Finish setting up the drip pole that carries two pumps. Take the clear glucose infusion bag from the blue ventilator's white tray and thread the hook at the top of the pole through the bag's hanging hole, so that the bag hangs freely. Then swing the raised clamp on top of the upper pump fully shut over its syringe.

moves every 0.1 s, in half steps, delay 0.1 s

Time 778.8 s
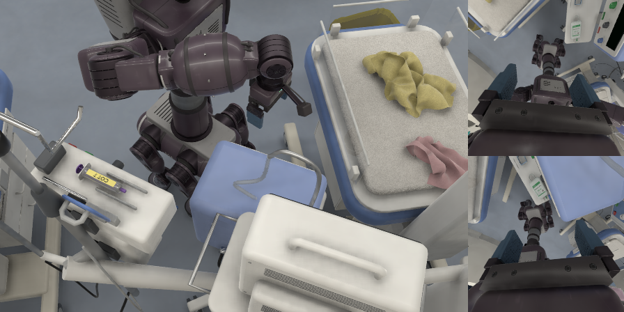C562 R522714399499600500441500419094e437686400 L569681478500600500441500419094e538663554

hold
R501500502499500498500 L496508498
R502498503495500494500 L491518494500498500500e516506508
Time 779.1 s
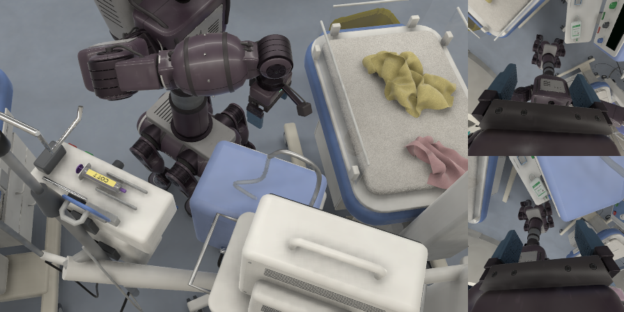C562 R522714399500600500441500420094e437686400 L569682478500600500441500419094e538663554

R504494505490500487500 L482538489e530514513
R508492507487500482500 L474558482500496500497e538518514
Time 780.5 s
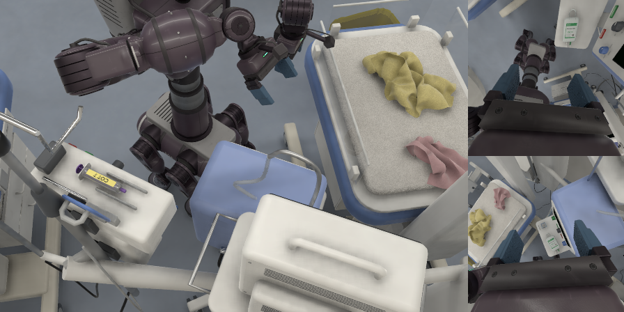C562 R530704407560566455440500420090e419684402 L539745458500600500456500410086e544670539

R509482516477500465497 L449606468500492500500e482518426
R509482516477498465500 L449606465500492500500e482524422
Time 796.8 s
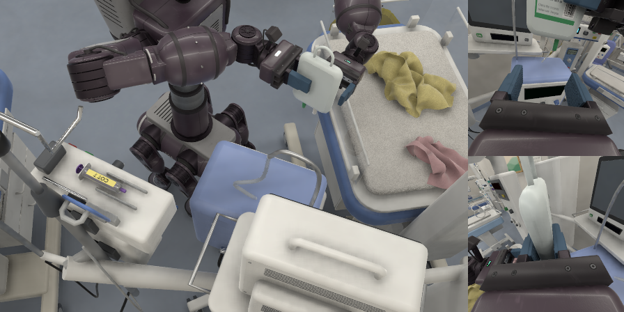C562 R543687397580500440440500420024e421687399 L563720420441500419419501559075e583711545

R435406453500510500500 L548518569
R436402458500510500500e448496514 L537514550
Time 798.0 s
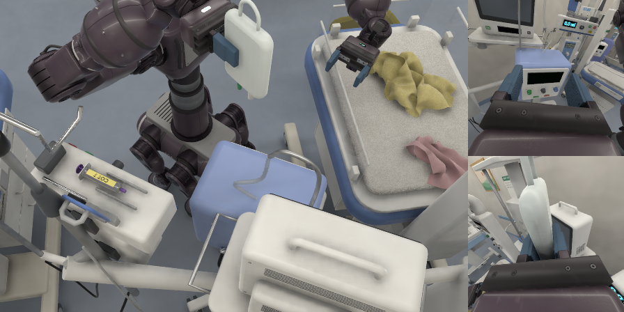C562 R501635370564500423423500436024e403691400 L573723433441500419419501559075e585713555

R402466431499514498500
R403468433499514498500
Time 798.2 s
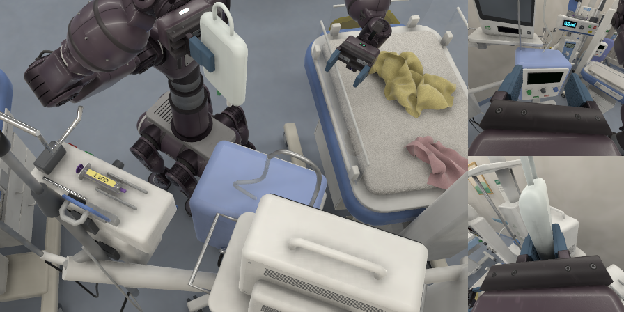C562 R491632363561500420420500439024e399693400 L573723433441500419419501559075e585713555

R409470438500514500500
R418474444500512500500
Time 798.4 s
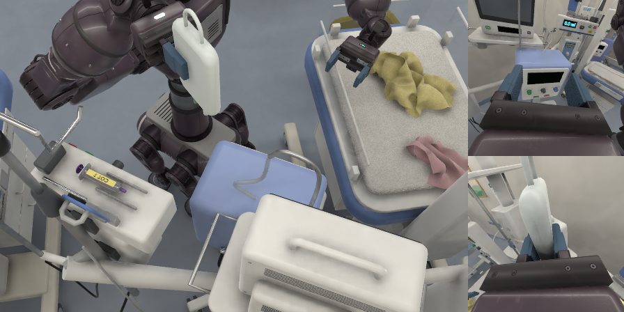C562 R482629356557500418418500443024e397695400 L573723433441500419419501559075e585713555

R439480458500510500500
R457486472499508498500
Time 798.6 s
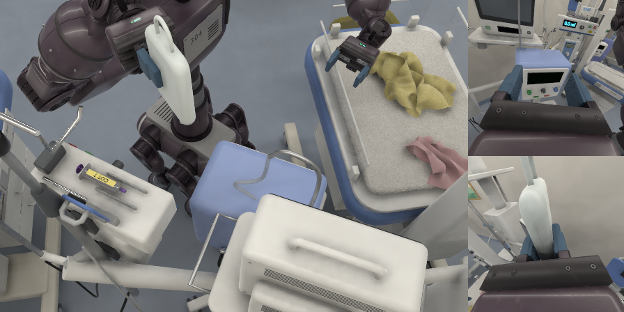C562 R474626351554501416416500446024e396695400 L573723433441500419419501559075e585713555

R479490485
hold
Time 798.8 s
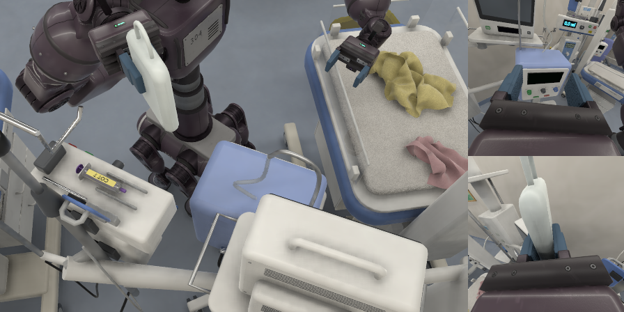C562 R470625349551500414414500449024e395696400 L573723433441500419419501559075e585713555

R500498500
hold
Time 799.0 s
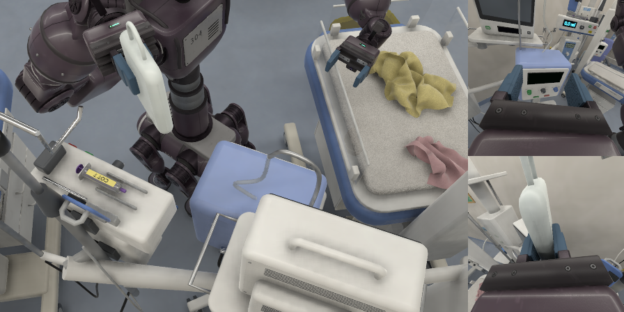C562 R469625348551500414414500449024e395696400 L573723433441500419419501559075e585713555

hold
R492500486500504500500
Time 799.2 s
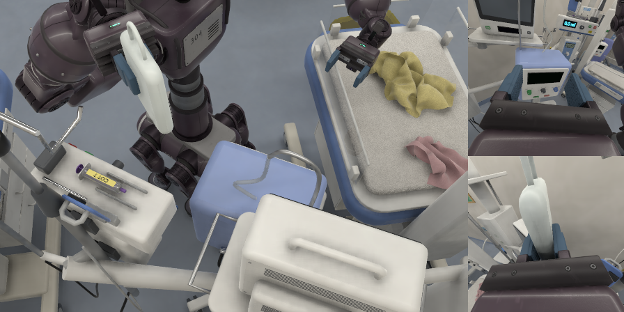C562 R470625348551500414414500449024e395696400 L573723433441500419419501559075e585713555

R485502469500508500500
R473506440500512500500
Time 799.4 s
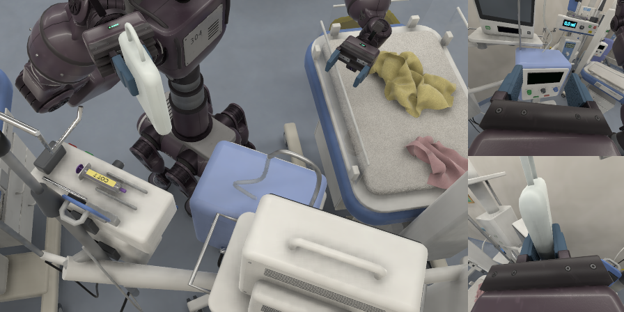C562 R468625346549500413413500451024e396696399 L573723433441500419419501559075e585713555

R464508422500516500500
R462508419500516500500
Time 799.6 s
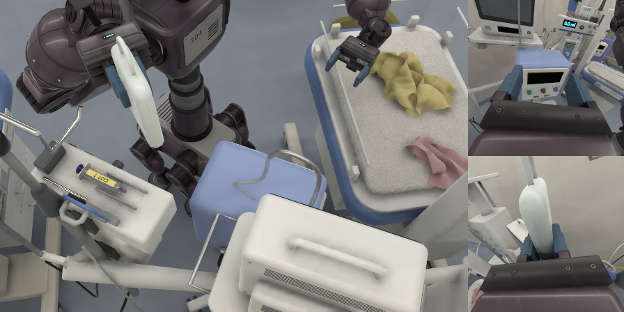C562 R465626338545501411411500455024e396697399 L573723433441500419419501559075e585713555

R466506431497512500500
R473502447497506500500
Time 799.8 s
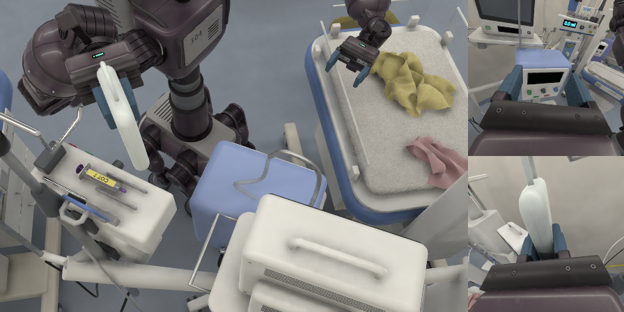C562 R461627330541500409409500459024e397697398 L573723433441500419419501559075e585713555

R477500459
R482498469500502500500
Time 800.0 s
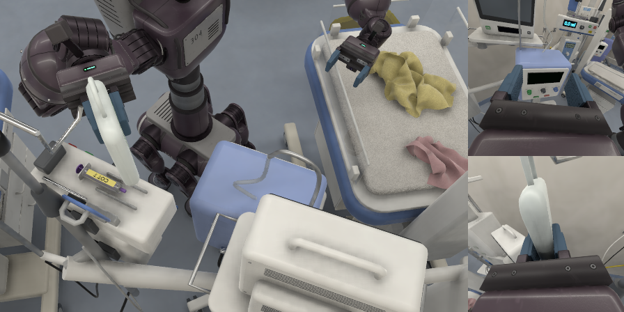C562 R459627326540500408408500460024e397697398 L573723433441500419419501559075e585713555

R485498474
R487498475
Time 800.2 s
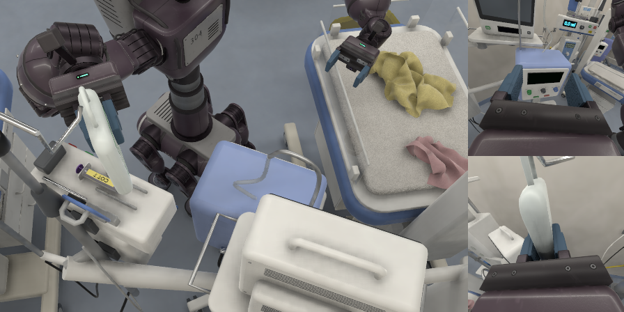C562 R457627323539500408408500461024e398697398 L573723433441500419419501559075e585713555

R487500475
R487502475
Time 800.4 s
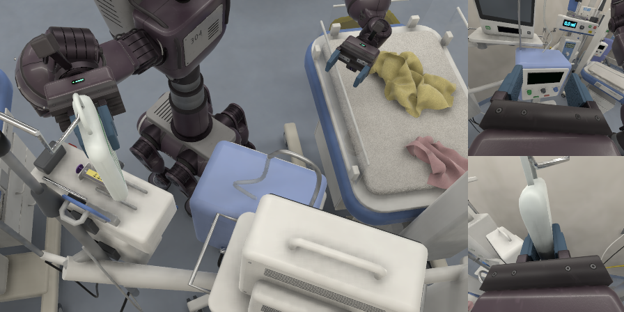C562 R456627321539500408408500461024e398697397 L573723433441500419419501559075e585713555

R488506477
R489508478
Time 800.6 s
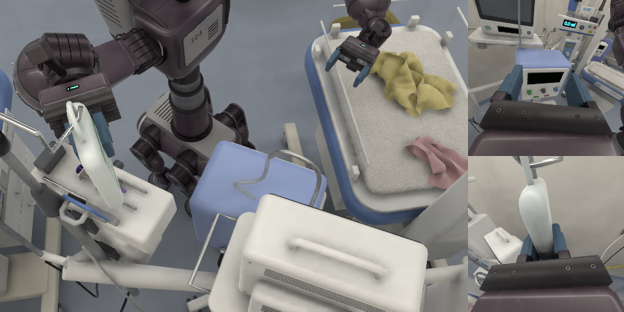C562 R455628318539500408408500461024e398697397 L573723433441500419419501559075e585713555

R488510481
R492508486
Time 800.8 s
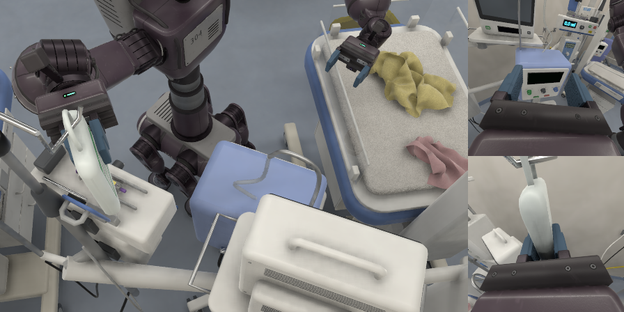C562 R454629316539500408408500461024e398698397 L573723433441500419419501559075e585713555

R496506491
hold
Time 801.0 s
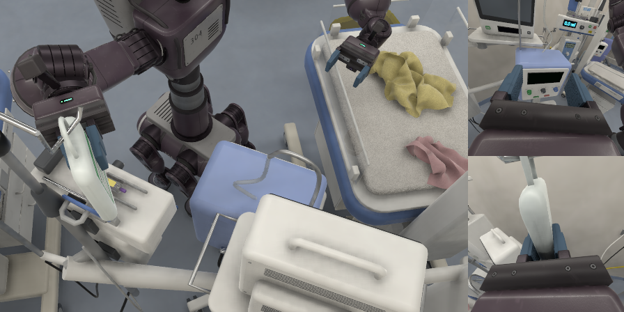C562 R453630315539500408408500461024e398698397 L573723433441500419419501559075e585713555

hold
R500498500
hold
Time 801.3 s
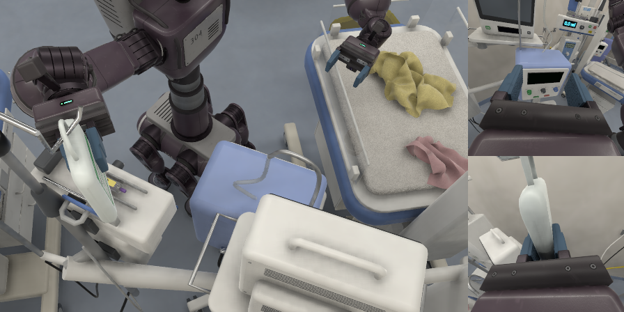C562 R453630315539500408408500461024e398699396 L573723433441500419419501559075e585713555

hold
R500500503
R500506503
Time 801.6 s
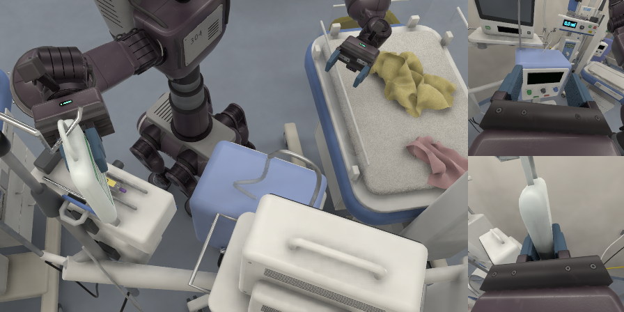C562 R453630314539500408408500461024e398699396 L573723433441500419419501559075e585713555

R498510501
R500512500
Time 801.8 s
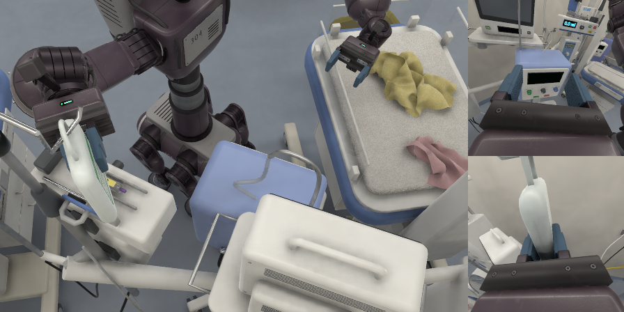C562 R453631315539500408408500461024e397699396 L573723433441500419419501559075e585713555

R500512500
R500512500
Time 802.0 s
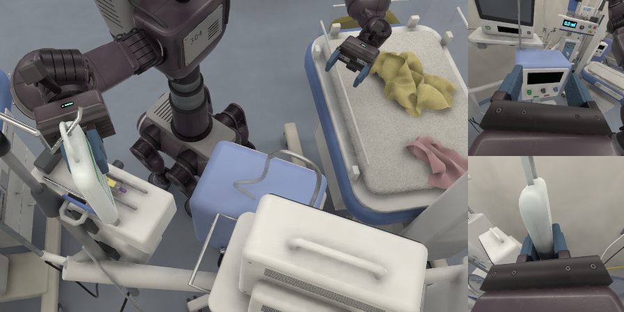C562 R453632315539500408408500461024e396700396 L573723433441500419419501559075e585713555

R500498500
hold
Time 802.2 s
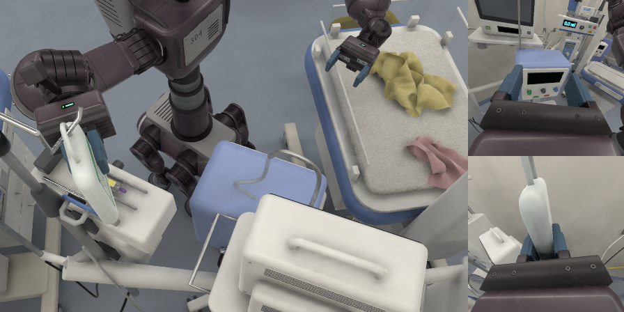C562 R453632315539500408408501461024e397700396 L573723433441500419419501559075e585713555

hold
hold
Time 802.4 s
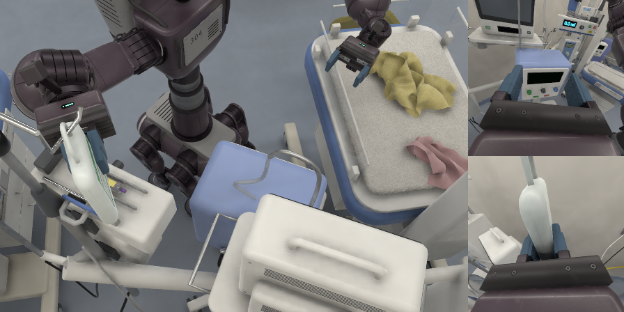C562 R453632315539500408408500461024e397700396 L573723433441500419419501559075e585713555

hold
hold
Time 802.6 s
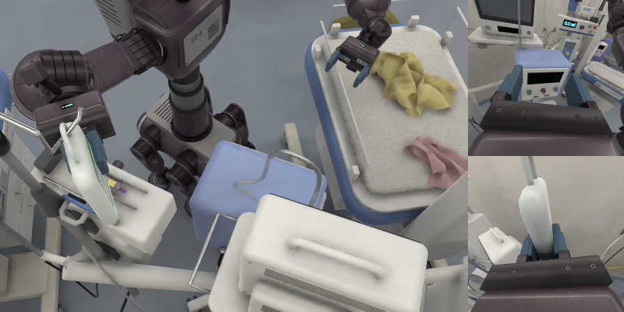C562 R453632315539500408408500461024e397700396 L573723433441500419419501559075e585713555

R500500500500500500540
R500500500500500500540
R500500500500500500540
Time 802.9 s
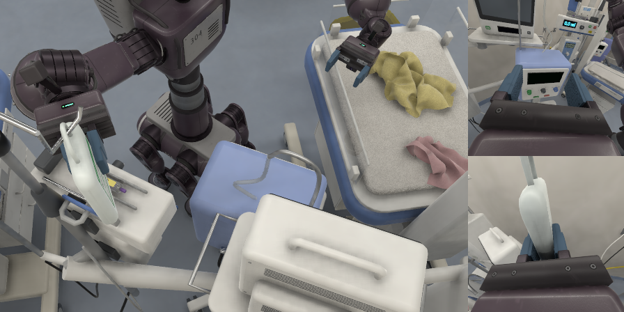C562 R453632315539500408408500461024e397700396 L573723433441500419419501559075e585713555

R500500500500500500540
R500500500500500500540
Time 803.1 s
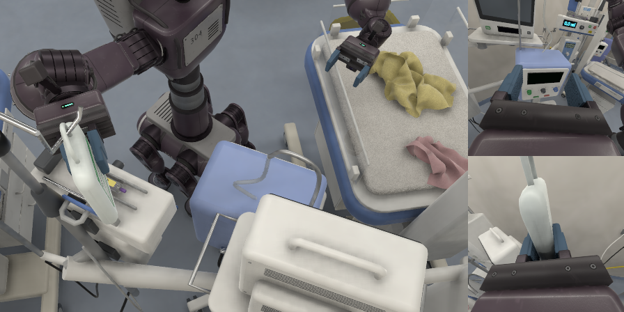C562 R453632315539500408408500461039e397700396 L573723433441500419419501559075e585713555

R500500500500500500540
R500500500500500500533
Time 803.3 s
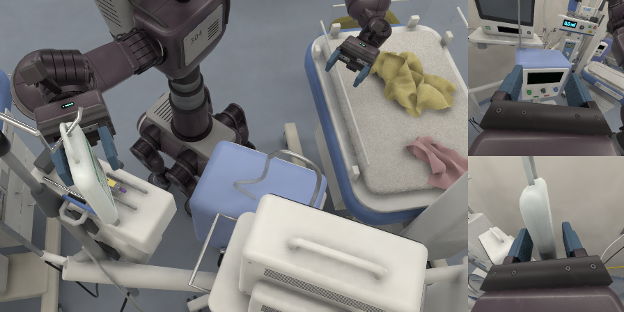C562 R453632315539500408408500461064e397700396 L573723433441500419419501559075e585713555

hold
hold
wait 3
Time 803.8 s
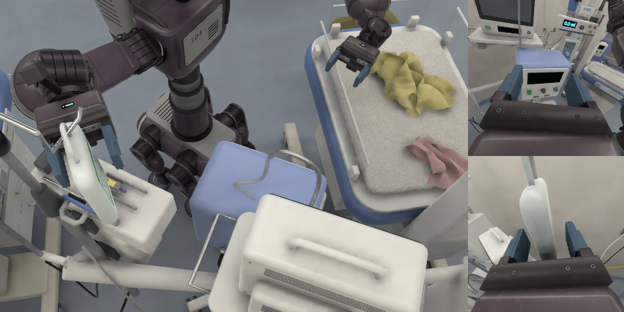C562 R453632315539500408408500461064e397700396 L573723433441500419419501559075e585713555

hold
hold
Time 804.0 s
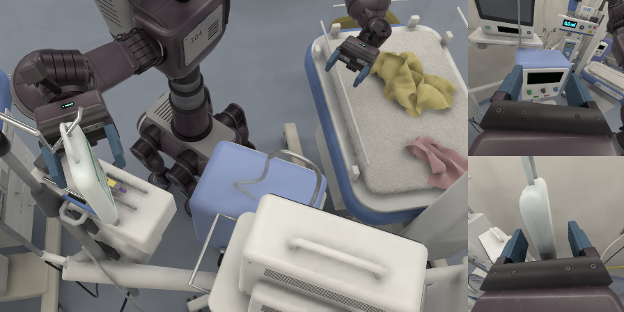C562 R453632315539500408408500461087e397700396 L573723433441500419419501559075e585713555

hold
hold
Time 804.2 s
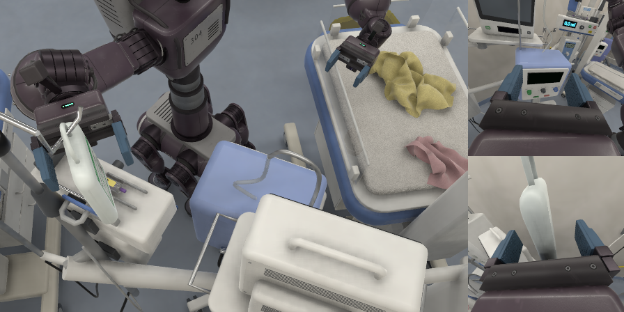C562 R453632315539500408408500461094e397700396 L573723433441500419419501559075e585713555

R498500504
R495500521503502500500
R489502543504504502500
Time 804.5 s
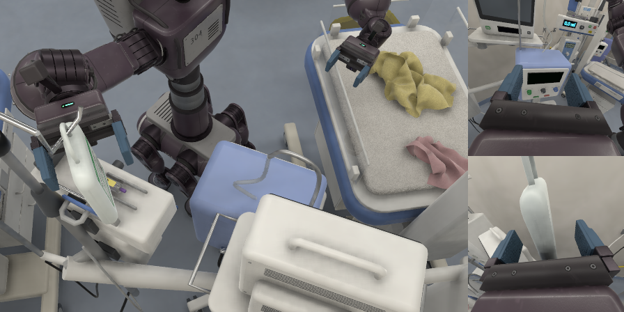C562 R453632316539501408408500461094e396700396 L573723433441500419419501559075e585713555

R484504569507508502500
R482510583511512504490
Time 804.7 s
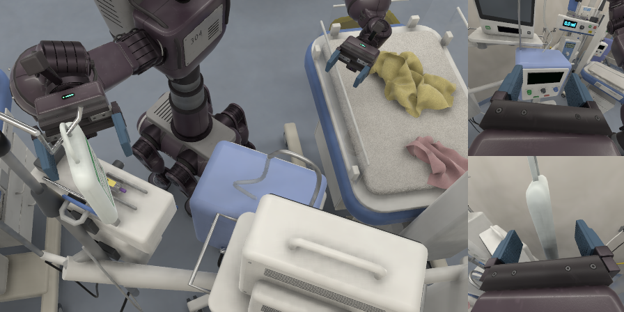C562 R451632322537503407407500463094e393701397 L573723433441500420420501559075e585713555

R487522587518518504500
R494538579525524507476
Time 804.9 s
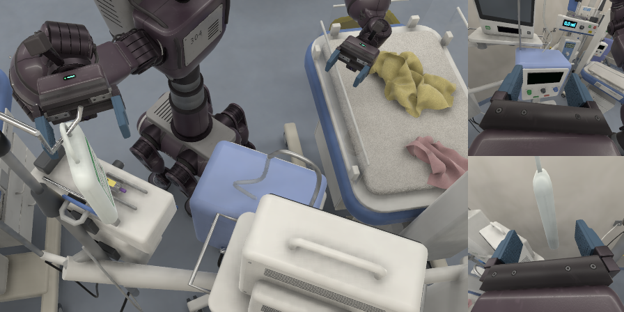C562 R449634331531508405405500469094e391702397 L573723433441500420420501559075e585713555

R496550568528528507500
R493558548529530506460
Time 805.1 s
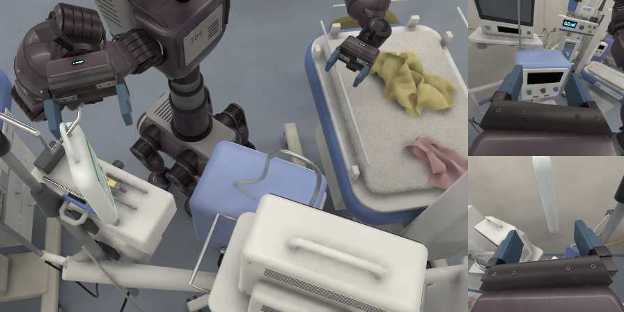C562 R449639339522517404403500478077e390702398 L573723433441500420420501559075e585713555

R480566510530532503469
R471574474530532503460
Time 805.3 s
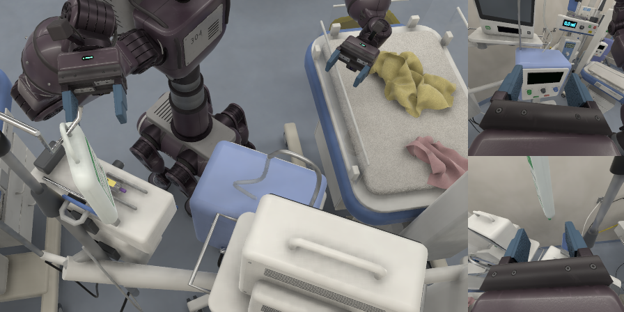C562 R448645341512527404401501488048e391702398 L573723433441500420420501559075e585713555

R466578451528534501471
R465578446527532500466
